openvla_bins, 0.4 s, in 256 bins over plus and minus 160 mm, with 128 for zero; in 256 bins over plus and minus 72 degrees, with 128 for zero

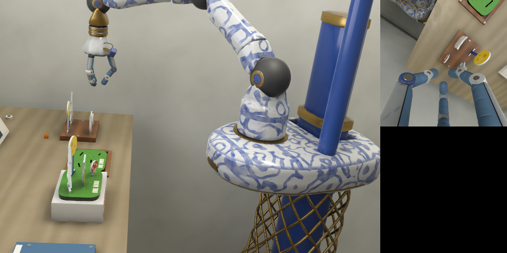R -303 -150 1534, -10 92 37, -98 -2 -19, 24, tips 0 -21 146, 17 10 146, -17 10 146. Camera 622, 11 -93 -36

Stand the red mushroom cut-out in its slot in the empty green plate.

115 174 145 127 134 130 47 128 128 128 128 128 128 128 128 128
